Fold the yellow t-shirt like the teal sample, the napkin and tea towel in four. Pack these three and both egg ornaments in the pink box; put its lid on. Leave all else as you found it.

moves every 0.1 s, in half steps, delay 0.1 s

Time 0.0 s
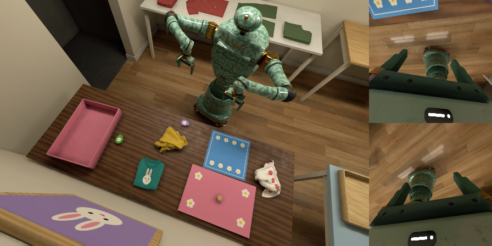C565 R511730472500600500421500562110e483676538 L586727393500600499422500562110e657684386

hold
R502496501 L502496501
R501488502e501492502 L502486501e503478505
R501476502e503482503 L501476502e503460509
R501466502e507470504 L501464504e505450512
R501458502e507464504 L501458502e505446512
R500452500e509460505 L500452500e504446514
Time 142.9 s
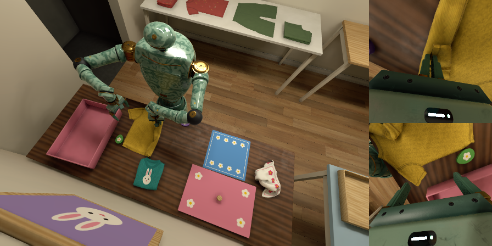C565 R403742382513599493456500410109e346692439 L462775378511599496401511505006e521700355

hold
L500500500
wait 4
L496490501
L491482501499500498500
L487478502499498498500
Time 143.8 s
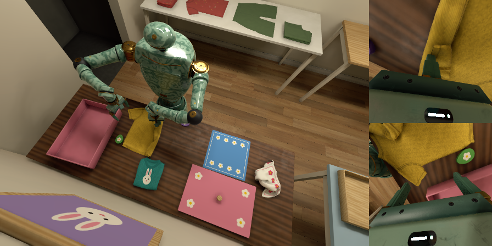C565 R403742382513599493456500410109e346692439 L462774378511599496401511505000e521700355

L487478502499498498500
L489480501499498498500
L489480501499498498500
hold
hold
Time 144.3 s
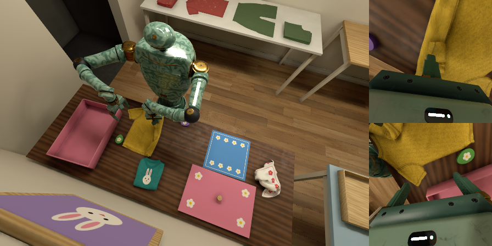C565 R403742382513599493456500410109e346692439 L459769378514599495401514503000e516695355

hold
hold
hold
L502500499501504502514
L507504498501508502527
L509508499503510505500
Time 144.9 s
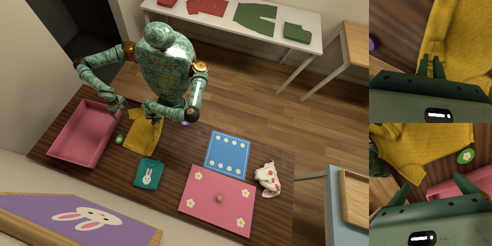C565 R403742382513599493456500410109e346692439 L459768378513599496401513505026e517695355

L506510500503512505507
L504510501503510503500
L502512501501506502500
L502516501e508522500
L502520501
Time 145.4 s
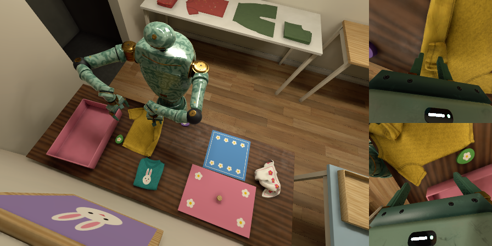C565 R403742382513599493456500410109e346692439 L460772378509600497401510513034e521698355

L500524500
L500524500
L502514501
hold
hold
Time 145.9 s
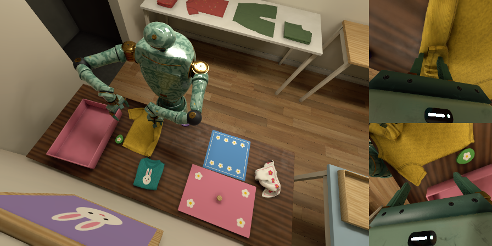C565 R403742382513599493456500410109e346692438 L460777378509600497401510513034e521703355

hold
L500500500500500500492
L502500501500500500490
L504500501500500500496
L504498501500500500490
hold
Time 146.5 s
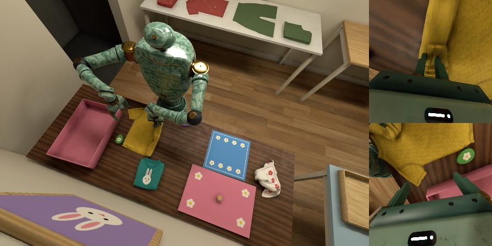C565 R403742382513599493456500410109e346692438 L461777378509600497401510513022e521703355

L502500499500500500496
L504500499
L504500501500500500497
hold
L502500501500500500495
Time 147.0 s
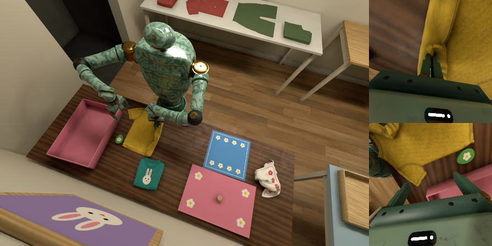C565 R403742382513599493456500410109e346692438 L461777377509600497401510513005e522703355

L504500499
hold
hold
hold
hold
L498490501499498498500
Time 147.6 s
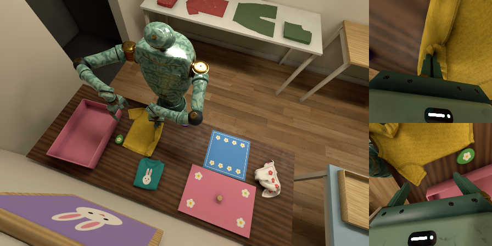C565 R403742382513599493456500410109e346692438 L462777377509600497401509513003e523703355

L493480502499496498500
L491476501497496495500
L491476501497496495500
L489476501499496496500
L489478501499496498500
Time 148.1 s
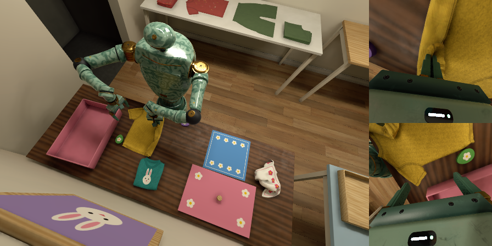C565 R403742382513599493456500410109e346692438 L460772378512599496401513510003e519699355

L496488501
hold
L502498501
hold
R496498501 L498498501499498498500
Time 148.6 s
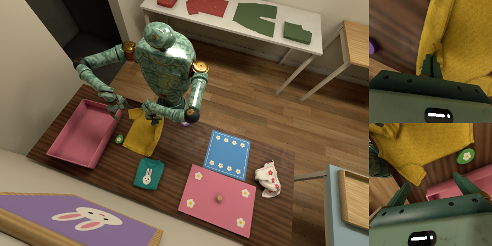C565 R403742382513599493456500410109e346692438 L459770378513599495401514509003e517696355

R466494500 L489492501
R435492499 L480484502497496495500
R422490501 L475482505497494495500
R426490502 L473486506497494495500
R430488502500502500500 L475492507496494493500
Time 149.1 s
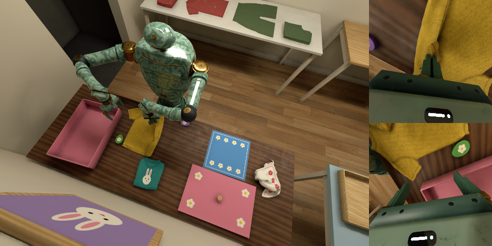C565 R392741382514599493456500410109e344692445 L455767378517598494402517505003e512693356

R435488501499504498500 L475498505493494488500
R434486503499504498500 L475500507492496485500
R436486503499504498500 L474502509492496485500
R443486503497504497500 L474504509494496486500
R451488504497504497500 L477504508494496486500
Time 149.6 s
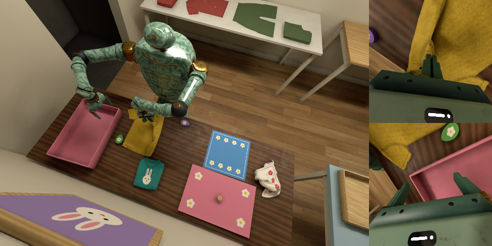C565 R374737383516598492454500411109e341691454 L449767380528596490404528500003e497690361

R463490503499504498500 L479506506492496485500
R472492502 L482508505492496485500
R480494502 L484510505494498486500
R485496502 L483512507493498488500
R485496502 L484516505493496488500
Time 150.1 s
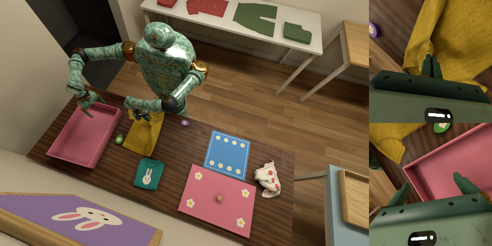C565 R365735383518598491452500413109e340691459 L443769381541590486409541494003e484691370

R487496502 L486518504493496488500e465526531
R491496501 L488518505493498488500e470536530
L490518505493498488500e474536530
R499498502 Le484524518
L499504502
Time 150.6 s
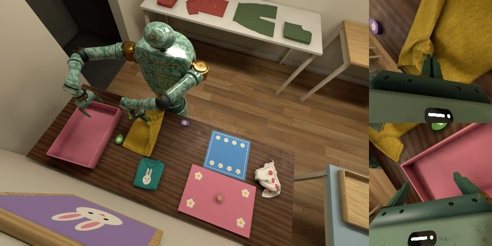C565 R362734383518598491451500413109e340691459 L439774383552583482415551489003e475698378

hold
hold
hold
hold
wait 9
L496500511501498509500
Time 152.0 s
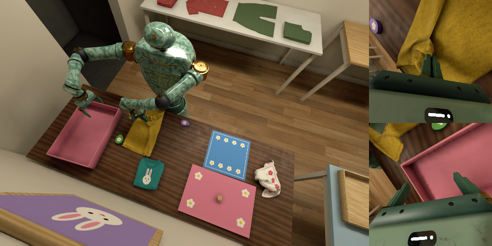C565 R362734384517598491451500413109e340691460 L439774383553583482415551489003e475699379

L491500522502494520509
L490500520505494525500
L491500514506494523514
L495500509502496513500
L498500506501498504511
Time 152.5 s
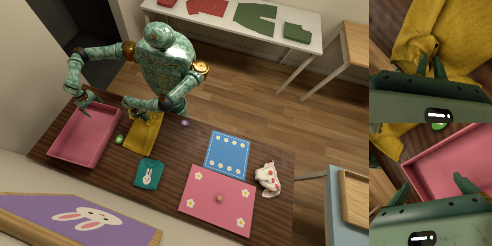C565 R362734384517598491451500413109e340691460 L437774387539591487408537486018e479698374

L497498503501502502500
L495494503503502503505
L493480504503504505500
L490468505503504505506
L492462506505504506500
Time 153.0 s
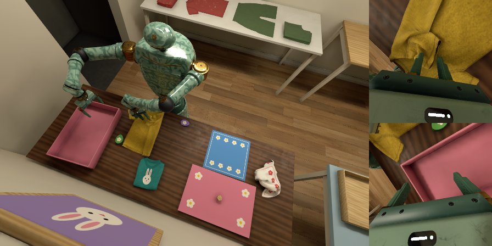C565 R362734383517598491451500413109e340691460 L435772388535593487407534489040e480697373

L494462506506506506506
R502500499501500502500 L499466504506514508500
R507500498 L503472503508524509507
R512500495501500504500 L510476501510530509500e533504475
R517500493501500504500 L516478501510530509506
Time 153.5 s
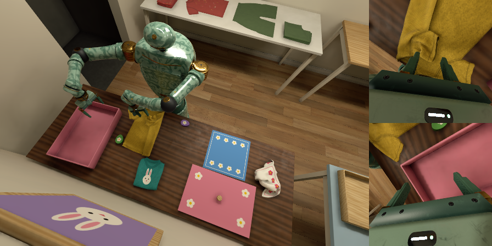C565 R362734383516598491451500413109e340691459 L435763389527596489404528504053e484692370

R522500490503500503500 L521480500510530509500
R524498489503500503500 L523480501510530509507
R527500487503500505500 L527482502512530510500
R529502486 L529482501512530510506
R532502485501500504500 L528482498510530509500
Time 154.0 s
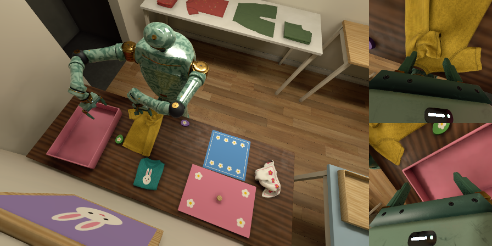C565 R368735380512599493451500413109e341690453 L441758389515598492407517533072e495693362

R532502485501500504500 L525482499510530509507
R531502487503500505500 L523482499510530509500e549520484
R531502487 L521480498510530509506
R529502486501500502500 L520480498508530507500
R527502487501498502500 L518480497505530504506
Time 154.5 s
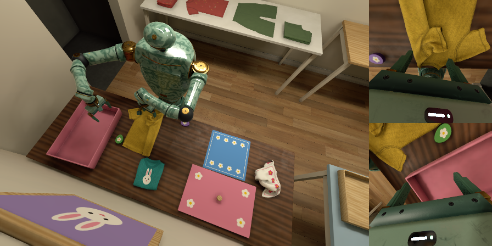C565 R377736376509599495451500413109e343690446 L447753388505600498419505559085e508697357

R527502487501498502500 L514478496501532502500
R529502486501496502500 L514478496501534502506
R529502486 L514478496501534502500
R529504486501498502500 L514478496501532502507e518504497
R531504487501498502500 L514476496502532501500e516506496
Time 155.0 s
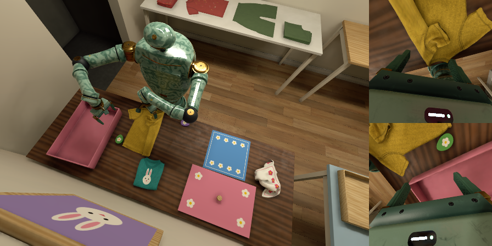C565 R384737372507600497453500412109e346689438 L451747387502600499441502581104e514697356

R532504485501496502500 L513478498502532501506
R532504485 L511478497501534502500
R529504486499498502500 L509480497501530502500
R519502491499498502500 L506486500502518501500
hold
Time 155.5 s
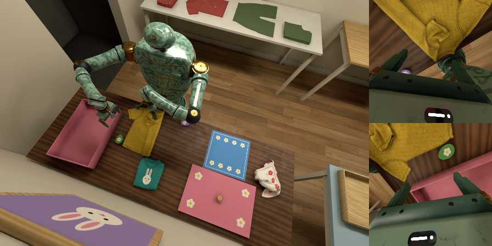C565 R391738368505600498455500411109e350689431 L454742386500600500464500593110e518697355

hold
R499500502 L500500500500500500500
hold
hold
B500499500
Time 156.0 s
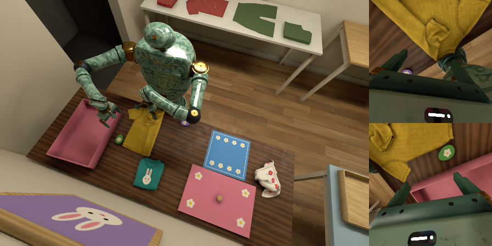C565 R392738368504600498456500410109e351689430 L454741385500600501467500594110e519697355

B500492499
B500482499
B500475498
B500477498
hold
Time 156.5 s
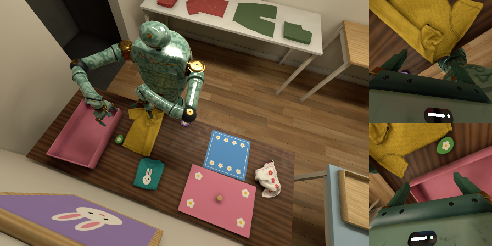C565 R384738371504600498455500411109e345689432 L446741388500600501467500595110e512697357

hold
hold
hold
hold
hold
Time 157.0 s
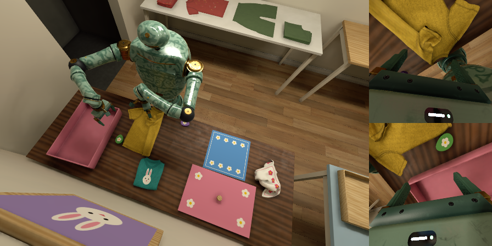C565 R383738371504600498455500411109e342689433 L445741388500600501467500595110e510697358

hold
hold
hold
hold
R507504485500512500494 L488502505500514500494
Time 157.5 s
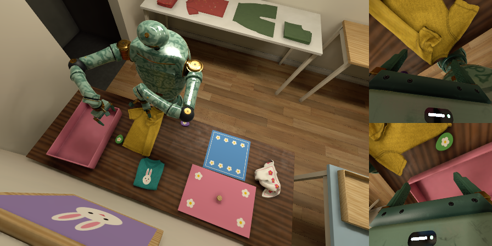C565 R383738371504600498455500411109e342689434 L445741389500600501467500595110e509697358

R513510471502524501488 L474506509500528500488
R516514463501528502500 L465510510500534500500
R513514464499528502494 L467512511499532502493
R514514467500528500500 L467512511499534502500
R514516467502528501494 L469512512500534500494e466530515
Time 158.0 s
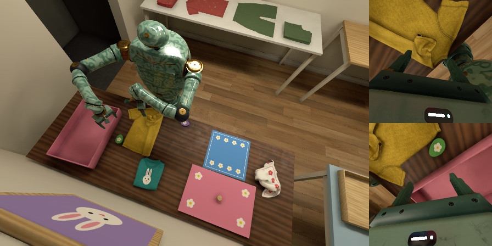C565 R386741363503600498437500422091e346689427 L438744391500600500492500600091e503700360

R514518467501528502500 L470514510500532500500
R514518469499528502493 L470514510499532502494
R513518471499528502500 L470514510499534502500
R511518470499528502494 L469516512499534502494
R513520471500528500500 L470518510499532502500
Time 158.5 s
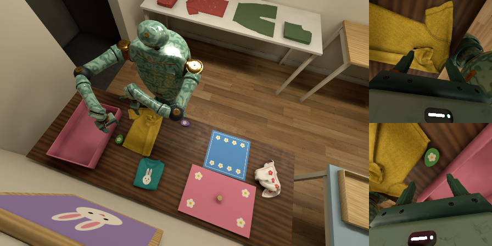C565 R389747354501600499419500441072e353690419 L429748393500600500524500597073e494708364

R513522471500528500494 L470518510500532500493e472532523
R513522471499526502500 L470518508500532500500e472534525
R513520471499528502494 L470518510499534502494
R513522472502528501500 L470520510499534502500
R512522474502528501494 L470520510499534502496
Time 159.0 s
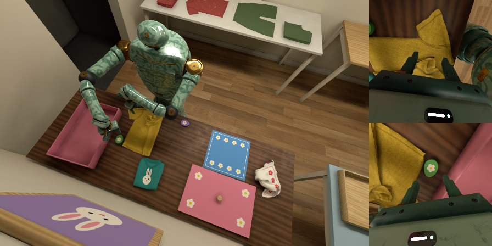C565 R392752347500600499408500462060e361692412 L422752395500600500549499587060e487716370

R512524474498530501500 L470520508499534502500
R512524474496530501494 L472522508499532502497
R512526474496528501500 L472524508499532502500
R512528474496530501495 L472524508498534499496e478516525
R511528476496530501500 L472526508498532499500e480514523
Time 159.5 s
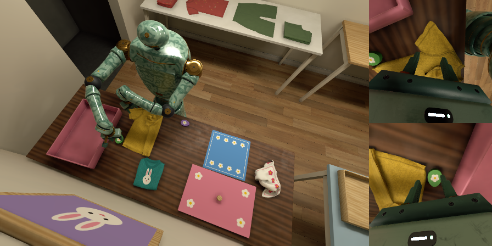C565 R396760339500600499400500491043e369696407 L413759397500600500576500565049e481723377

R511530476498530501494 L472528508499532502497e482516524
R513532479498530499500 L472530508501534502500
R510530480496528501500 L475528505499532502500
R506518487496516501500e517498493 L486516506499520502500
R504506495498506499500e511480493
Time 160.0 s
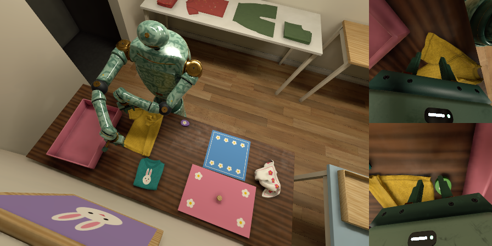C565 R398767333499600497401499516037e378700403 L407766399500600500591500542046e475728384

Re506472494
R502498501500500500494e508474494 L500500500500498500496
R501506496500506500500e514486494 L493508502500508500500
R506520487498520499500 L484520505500520500500
R508524488498520499500 L484520504500520500500
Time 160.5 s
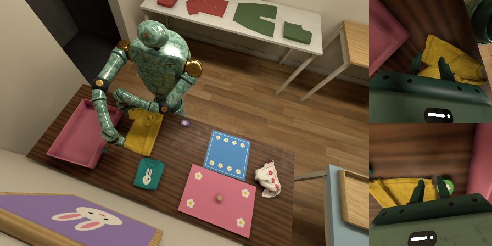C565 R399769332499600496403500522031e381695402 L405768400500600500594500535042e475729386

R504512495498510501500 L491510501
hold
hold
hold
hold
hold
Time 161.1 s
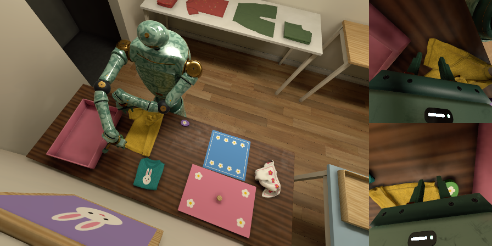C565 R400772330498600495404500529031e383697401 L403770400500600500596500529042e473730389

L502498501
hold
hold
R501500502 L500502500
R507502512502498499500 L500510500
R509504524 L500518500
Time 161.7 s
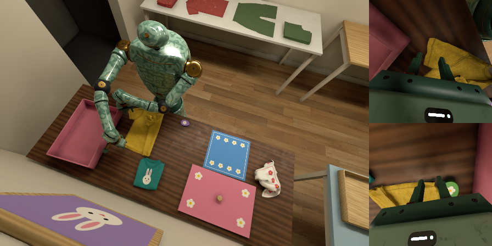C565 R400772331498600495404500529031e383697401 L403771400500600500596500529042e473730388

R509504526502498499500 L500520500
R507506519 L502518501
R505510510502498501500 L502516501
R503512505 L500516500
R501514502 L500514500
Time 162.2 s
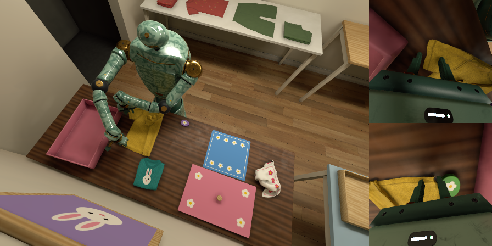C565 R402774335499600497404500527031e380696402 L403776400500600500596500529042e474733390

R501516502501500498500 L500512500
R501518502 L500510500
R501518502 L500508500
R501512502502500501500
hold
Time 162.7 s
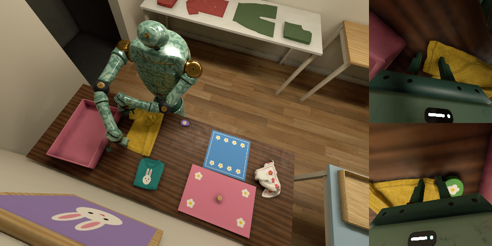C565 R402779336500600498404500527031e381699402 L403779399500600500596500529042e474734391

hold
hold
R499502502500500500495 L500500500500502500493
hold
hold
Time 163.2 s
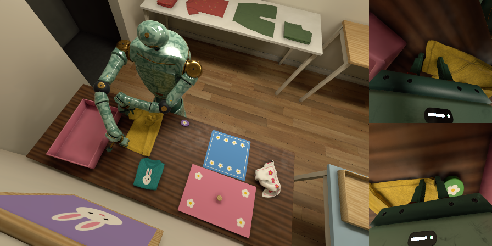C565 R402779336500600498404500527027e381700402 L403779399500600500596500528035e474734391

hold
R499502502500500500493 L500500500499498502493
hold
L499500502500500500500
hold
hold
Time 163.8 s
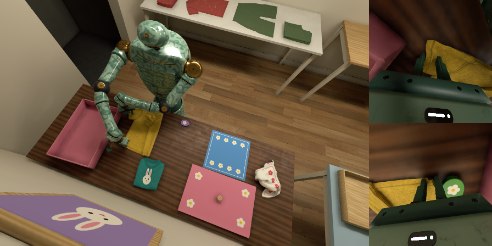C565 R402779336500600498404501527020e381700402 L403779399500600500596500529028e475735391

hold
R499502502499500502495 L500500500500500500490
L500500500500500500490
hold
R498502501 L500500500500500500503
R498502501502500501495 L500500500500500500494
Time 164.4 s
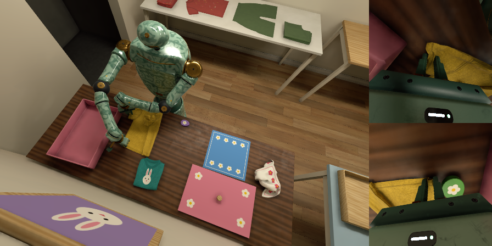C565 R402779336500600497404500527015e381700402 L403779400500600500596500529018e474734391

hold
hold
hold
R499502502500500500497 L500500500500500500495
hold
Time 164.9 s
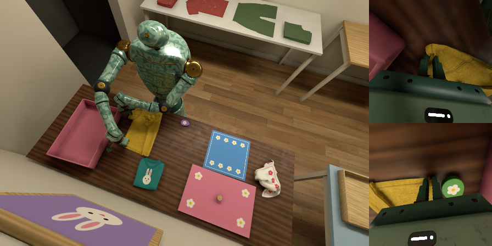C565 R402779336500600498404500527010e381700402 L403779399500600500596500529012e474734391

L502500501500500500503
hold
L500500500500500500495
hold
L499500502
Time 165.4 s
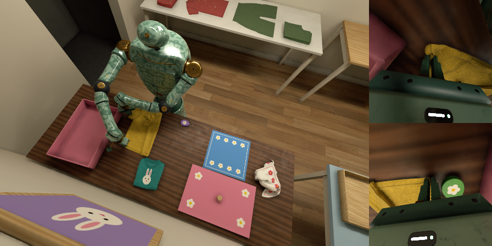C565 R402779336500600498404500527005e381700402 L403779399500600500596500529003e474734391

hold
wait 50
R500494500498500506500 L504480499500510506500
R502486501499500510500 L509460499501518511500
R504480499498500512495 L516454496502522513500
R506480500498500512500 L522458496504524514500e532506478
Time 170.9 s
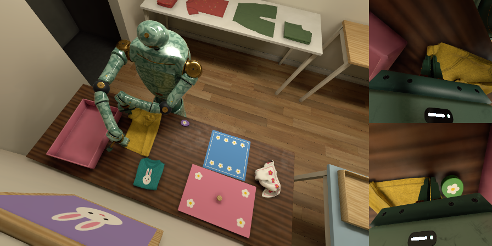C565 R402778336496600497404497528005e381699401 L404775399496600501597504522003e477734389

R511482499498500512500 L529464494502524513500e538510478
R513482498498498512500 L534470492502524513500e542510477
R514484496498498512500 L538474491502524513500e547512477
R516486495497500510500 L541478489500522513500e550514480
R516490496497500510500 L543482490501520511500e551516484
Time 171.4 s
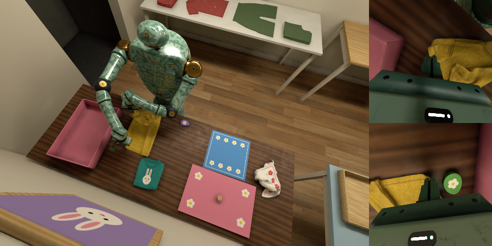C565 R405773335485599496405487527003e386694400 L412766397484599505599516501003e488737382

R516490496499498510500 L543486490501520511500
R516492496499498510500 L545488489498520512500
R518492495499500510500 L545490489498518512500
R516494495497500510500 L545494489499518510500
R516498496497498510500 L545498489499520510500
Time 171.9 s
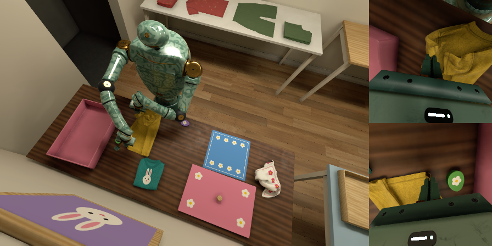C565 R409771334477597494406479527003e392693398 L424762394474596508595527483003e502741379

R516500496499498510500 L545502489498520512500e557530513
R518500497499500510500 L545502489498518514500
R518498495497500510500 L545504489498518514500
R514498496497498510500 L543504490496518511500
R516502496499498510500 L543508490496520513500
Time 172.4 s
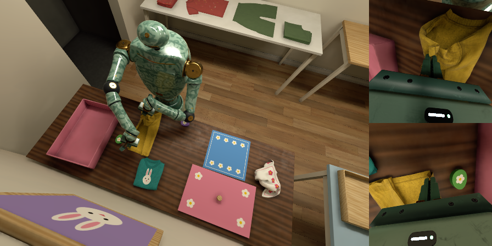C565 R413771332468595492408471526003e399694397 L436762390465593512586537466003e518748381

R514504496498498512500 L541512489495522515500e555530540
R516508496498498512500e532524499 L541518489495522517500e554534550
R513508498498498512500e527526502 L536520492493520517500e548530548
L523514494495512509500e530518530
R502500499499500504500 L509504499e509504511
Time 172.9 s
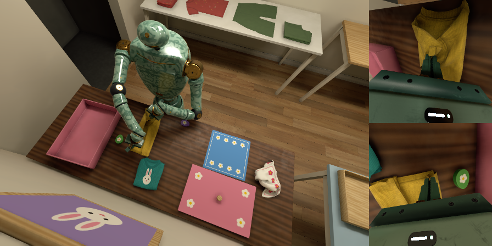C565 R417773331459591491411462525003e408699397 L447766388455588516572547449003e532755391

Le502500501
hold
hold
hold
hold
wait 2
